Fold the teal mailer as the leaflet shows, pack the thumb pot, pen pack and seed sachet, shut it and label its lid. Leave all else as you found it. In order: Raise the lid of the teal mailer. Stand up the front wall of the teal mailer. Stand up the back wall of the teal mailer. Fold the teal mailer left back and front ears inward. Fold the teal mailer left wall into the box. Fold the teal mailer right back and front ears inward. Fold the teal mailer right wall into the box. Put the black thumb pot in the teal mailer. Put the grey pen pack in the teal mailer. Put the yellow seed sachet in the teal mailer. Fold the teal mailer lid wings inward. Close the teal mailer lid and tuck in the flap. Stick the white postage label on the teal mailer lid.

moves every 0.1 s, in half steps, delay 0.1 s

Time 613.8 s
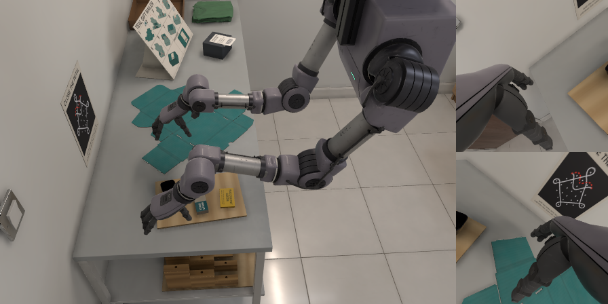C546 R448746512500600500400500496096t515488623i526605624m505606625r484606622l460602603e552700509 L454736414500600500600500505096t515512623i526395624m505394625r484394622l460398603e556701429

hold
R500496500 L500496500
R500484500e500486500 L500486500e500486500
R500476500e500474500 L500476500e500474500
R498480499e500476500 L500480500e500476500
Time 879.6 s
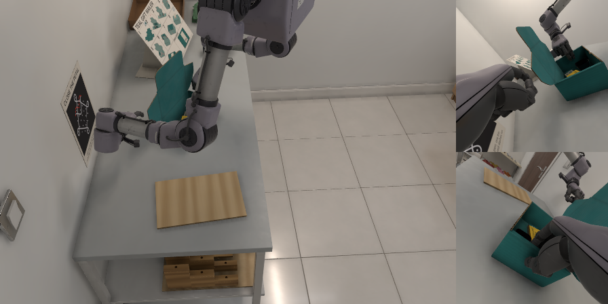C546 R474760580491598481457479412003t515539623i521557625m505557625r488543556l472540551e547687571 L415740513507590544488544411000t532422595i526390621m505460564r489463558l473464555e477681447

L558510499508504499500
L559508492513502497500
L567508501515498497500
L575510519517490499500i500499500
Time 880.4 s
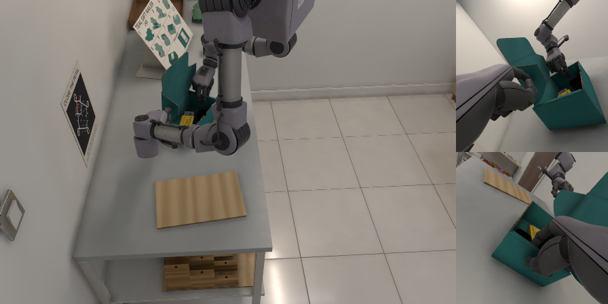C546 R474760580491598481457479412003t515539623i521557625m505557625r488543556l472540551e547687572 L442744525501580560499560420000t532422595i526391622m505460564r489463558l473464555e502683446

L498500574507468501500i500497499
L481498544503484500500i500497499
L480498520
L494498500499500502500
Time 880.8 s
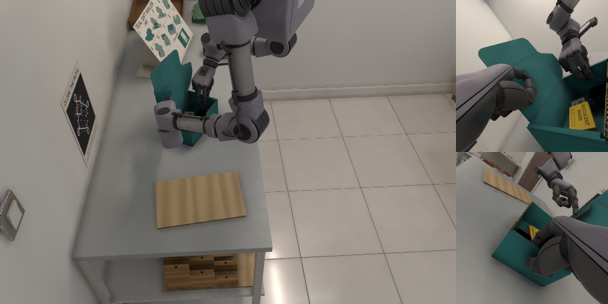C546 R474760580491598481457479412003t515540623i521558625m505558625r488543556l472540551e547687571 L442745541486576563517564426000t532422595i526390621m505460564r489463558l473464555e513685460

L512500463496512502500
L521500431493526499500
L502498420493534499500
L478496424493536499500
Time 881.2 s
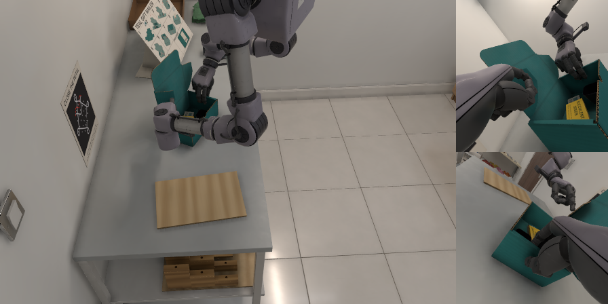C546 R474760580490598481457479412003t515540623i521558625m505558625r488543556l472540551e547687572 L444745534492578562510562422000t532422595i527388621m505460564r489463558l473464555e511684453

L454496430493536499500i500501500
L445496438493532499500
L461496462494518500500i500501500
hold
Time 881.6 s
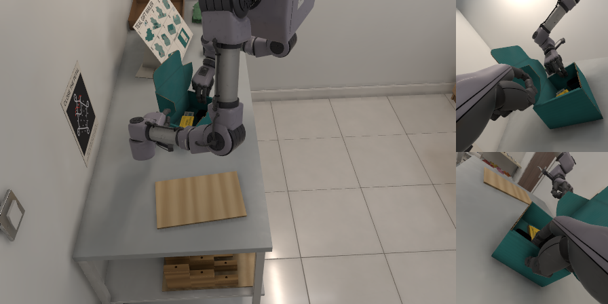C546 R474760580491598481457479412003t515540623i521558625m505558625r488543556l472540551e547687572 L437744519507581558489558419000t532422595i527389621m505460564r489463558l473464555e494682444

L501502498
L498500499
hold
hold
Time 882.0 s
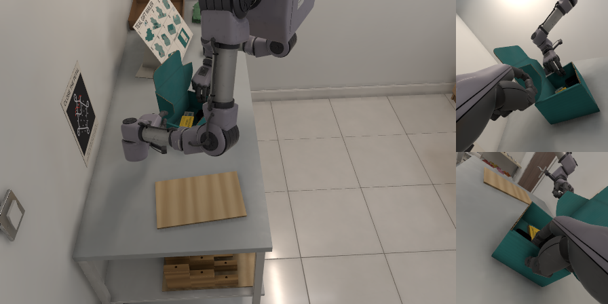C546 R474760580490598481457479412003t515540623i521558625m505558625r488543556l472540551e547687571 L436744517508582557488557419000t532422595i527389621m505460564r489463558l473464555e492682443

L510488469492508501500
L525474433478518505500
L534474437469524508500
L538486474468528510500
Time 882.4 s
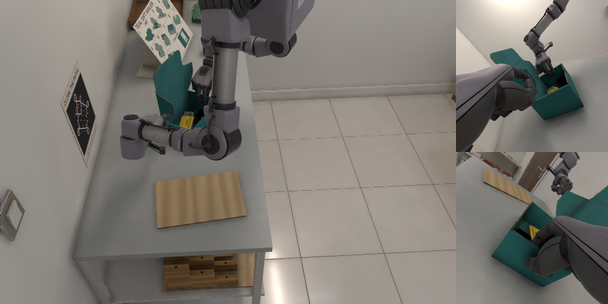C546 R473760580490598481457479412003t515540623i521558625m505558625r488543556l472540551e547687572 L440741508511588546479548415000t532422595i527389621m505460564r489463558l473464555e493679437

L540504521467528511500
L540520558466528513500
L528516557474520509500
L510504529488510505500
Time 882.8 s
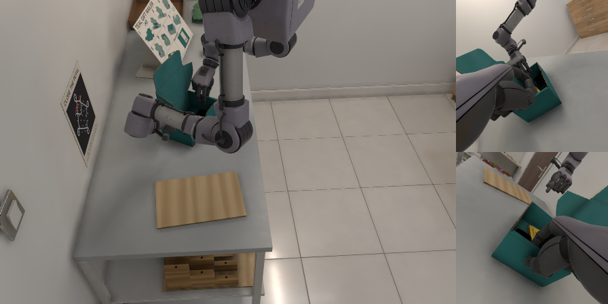C546 R474760580491598481457479412003t515540623i521558625m505558625r488543556l472540551e547687572 L448743513510597522458524412000t532422595i527389621m505460564r489463558l473464555e501684448

hold
L500500500
hold
hold
hold
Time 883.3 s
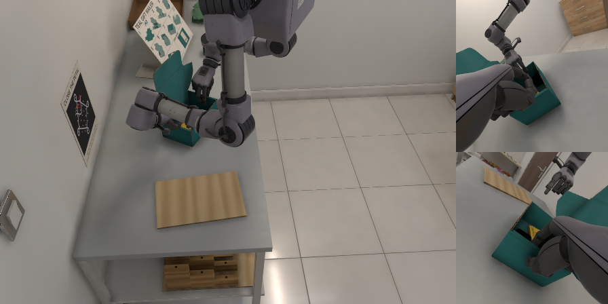C546 R474760580490598481457479412003t515540623i521558625m505558625r488543556l472540551e547687572 L449743514509598519456521413000t532422595i527389621m505460564r489463558l473464555e503686456

L501500498
hold
L500500500
L500500500
hold
